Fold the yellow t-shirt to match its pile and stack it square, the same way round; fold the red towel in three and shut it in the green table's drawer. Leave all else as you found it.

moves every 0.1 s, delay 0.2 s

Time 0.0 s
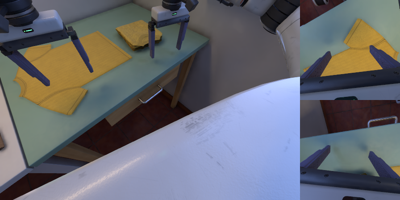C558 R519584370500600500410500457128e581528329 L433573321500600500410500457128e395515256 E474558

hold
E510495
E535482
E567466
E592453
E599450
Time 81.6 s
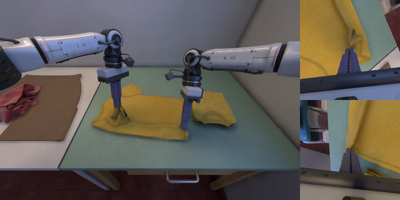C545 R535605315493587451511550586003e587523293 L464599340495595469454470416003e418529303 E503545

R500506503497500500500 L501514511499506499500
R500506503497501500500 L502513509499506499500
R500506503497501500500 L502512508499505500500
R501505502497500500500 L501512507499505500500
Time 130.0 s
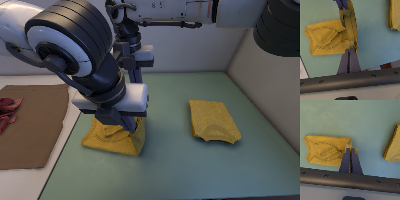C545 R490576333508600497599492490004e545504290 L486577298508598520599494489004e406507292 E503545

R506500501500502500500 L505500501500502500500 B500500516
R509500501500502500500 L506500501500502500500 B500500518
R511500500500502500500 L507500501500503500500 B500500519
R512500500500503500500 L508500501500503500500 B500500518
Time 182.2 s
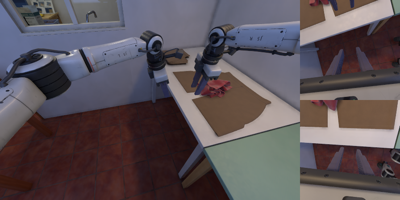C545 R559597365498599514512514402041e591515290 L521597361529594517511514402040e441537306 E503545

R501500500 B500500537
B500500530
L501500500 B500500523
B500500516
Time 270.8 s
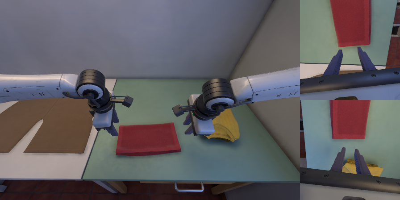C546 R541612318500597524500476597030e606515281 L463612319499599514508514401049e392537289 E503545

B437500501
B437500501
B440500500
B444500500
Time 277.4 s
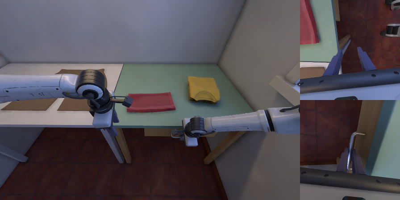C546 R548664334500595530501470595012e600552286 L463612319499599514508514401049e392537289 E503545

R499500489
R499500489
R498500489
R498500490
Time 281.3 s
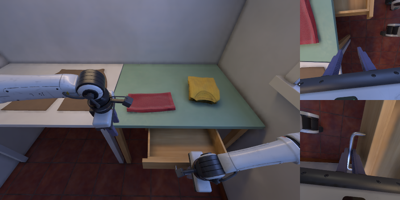C546 R548664287502599514501486599012e610558277 L463612319499599514508514401049e392537289 E503545

R496500488
R496500487497501503500
R496500487
R496500487
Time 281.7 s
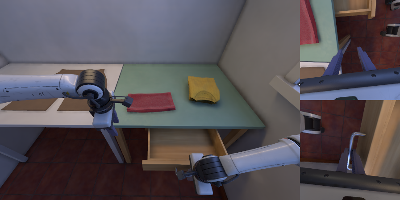C546 R548664284501599513501487599012e611558276 L463612319499599514508514401049e392537289 E503545

R496500487
R496500487497501502500
R496500488
R496500488
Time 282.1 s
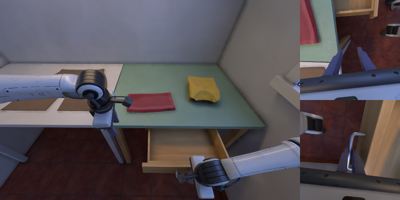C546 R548664282500599513501487599012e612559275 L463612319499599514508514401049e392537289 E503545

R496500487497501502500
R496500487
R496500487
R496500487
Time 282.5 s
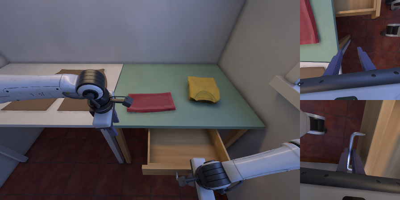C545 R548664279500599512501488599012e612559275 L463612319499599514508514401049e392537289 E503545

R496500487497501502500
R496500487
R496500487
R496500488
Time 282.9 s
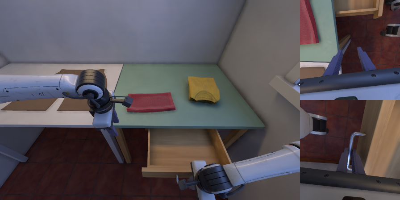C545 R548664277500599511501489599012e612560274 L463612319499599514508514401049e392537289 E503545

R496499488497501502500e504504494
R496499487
R496499487
R496499488497501502500
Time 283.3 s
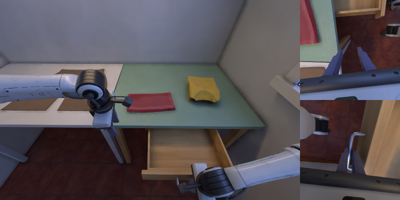C546 R548664274500599510501490599012e613561273 L463612319499599514508514401049e392537289 E503545

R496499488e502504495
R496499488
R496499487
R496499488
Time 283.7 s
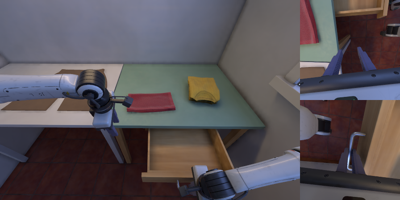C546 R548664272500600509501491600012e613562272 L463612319499599514508514401049e392537289 E503545

R496499488497501502500
R496499488
R496499488
R496499487
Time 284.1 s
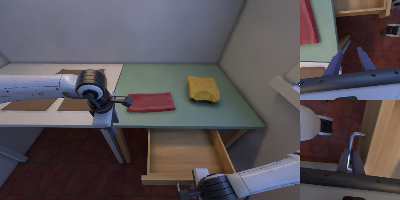C545 R547664269500600508501492600012e614563271 L463612319499599514508514401049e392537289 E503545

R496499487497501502500
R496499488
R496499489
hold
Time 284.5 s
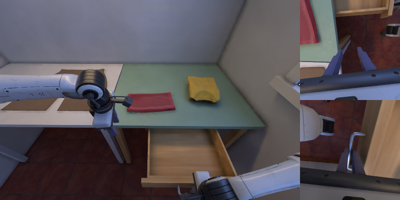C545 R547664266500600508501492600012e614564270 L463612319499599514508514401049e392537289 E503545

hold
hold
R500500500500500500500
hold
hold
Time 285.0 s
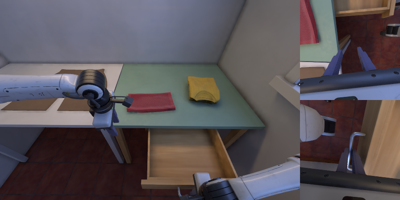C546 R547664265500600507501493600012e614564270 L463612319499599514508514401049e392537289 E503545

hold
R500500500
hold
hold
hold
R500500500500500500510
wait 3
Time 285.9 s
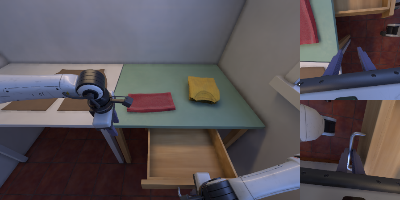C545 R548664265500600507501493600012e614564270 L463612319499599514508514401049e392537289 E503545

hold
hold
R500498499
R498486495498501502500
R497474493
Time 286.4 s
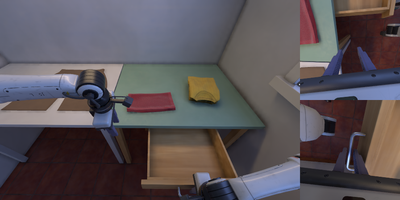C545 R548664265500600507501493600022e614564270 L463612319499599514508514401049e392537289 E503545

R498469494
R500469498
R500470500
R500474502499501500504e502484503
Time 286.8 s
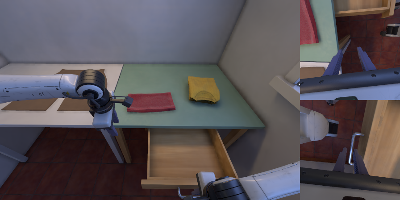C545 R547653263498600506502494600022e617560269 L463612319499599514508514401049e392537289 E503545

R500485501
hold
R500500500
hold
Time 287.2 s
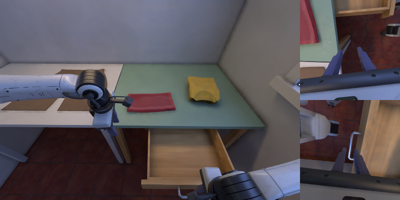C545 R547644263498600505502495600026e619554270 L463612319499599514508514401049e392537289 E503545

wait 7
R498493507500499499503 L501500505
R497485515501499499505 L502500509
R497481518 L503500511
R497478519501500500500 L503500512501500499500
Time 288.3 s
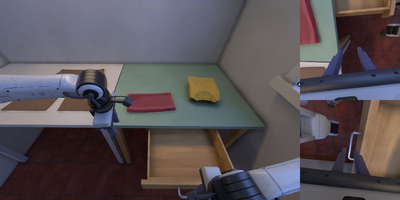C545 R546643265499600505502495600026e618553271 L463612320499599514508514401049e392537290 E503545

R497477522 L504501513
R497477524501499500503 L504501514
R496477527 L504501515501501499500
R496477529501499499500e495481508 L504501516
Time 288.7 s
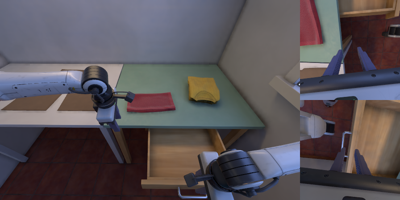C545 R545632275499600507501493600034e618545273 L465613326500599514508514401049e395538292 E503545

R495479531502499499500e495483508 L503502516
R495482533502499500504e494485507 L504502516501500499497
R495486534 L504502517501501499500
R495490536502500500500 L504503518
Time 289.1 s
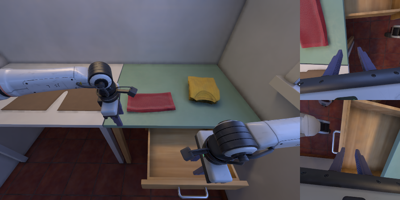C545 R543623286500600508500492600034e617538275 L466613332501599515507515401049e397538293 E503545

R494495538502499500500 L504504518
R494499540502498500503 L504504518501500499500
R493500541502499501500 L504504517
R492500542502499502500 L504504517501501499500
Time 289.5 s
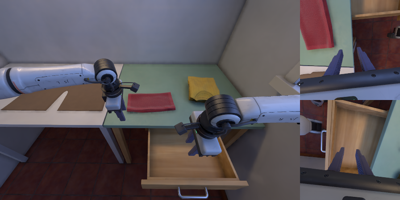C545 R541618302500599510499490599038e613535279 L468614340502599516507515401046e401539295 E503545

R492500543503498502500 L504504518501501499500
R492500543503498501503 L503504518
R493500544502499501500e483500512 L503504516501500499500
R493500543502499501500e482499512 L503505516
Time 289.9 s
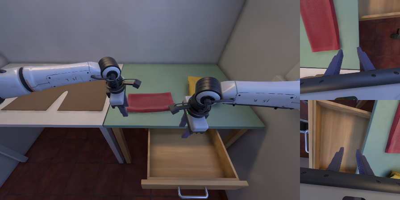C545 R537618323497599513496487599044e605536285 L470616349503599517506516402046e405541298 E503545

R494500541503499501500 L503506516
R494500539503499502500 L503507515
R495500537 L503508514
R496501534501499501503 L503508513
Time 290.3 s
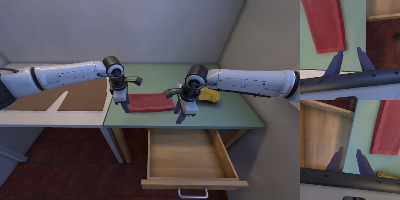C545 R535619340496599515495485599044e599537289 L471619355504598517506517402046e409542299 E503545

R496505532 L502508512
R497509530 L501508512
R497512527 L502508511
R498512525 L502508510
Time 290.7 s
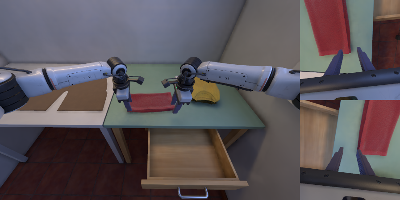C545 R532620357494599516494484598047e587541294 L472623362504598517506517402046e414545301 E503545

R499512522 L502507509
R499511519 L501506507
R499507511 L500503504
hold
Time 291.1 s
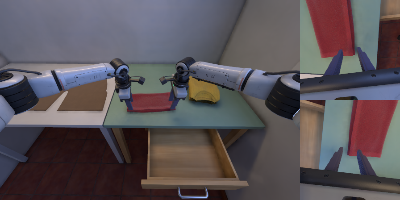C545 R532625367494599516494484598047e580544297 L473626365504598517506517402046e417546302 E503545

hold
R500499500501500500500 L500500500
hold
hold
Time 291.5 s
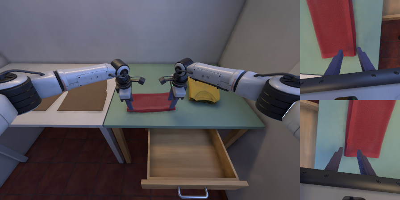C545 R531627369494598516494483598047e577545297 L473626366504598517506517402046e418547302 E503545

R501502501 L500502500
R501505501 L500505500
R500508501 L500508501
R500509501 L500509501
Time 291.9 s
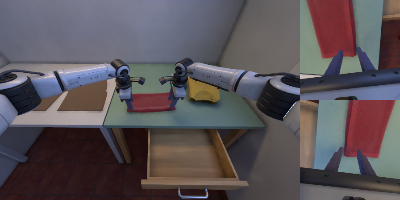C545 R532627370494598517494483598047e577545297 L473627367504598517506517402046e418547302 E503545

R501510500 L501510500
R501510501 L500510500
R501510502 L500510501
R501510501 L500510501
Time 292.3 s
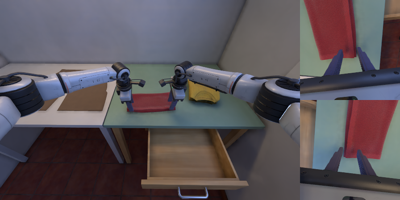C545 R532631370494598517494483598047e576548297 L473631367504598517506517402046e420549302 E503545

R501510500 L501509500500501500500
R501509501 L500508500
R500507501 L500508501
R500505501500501500497 L500506501501500500497
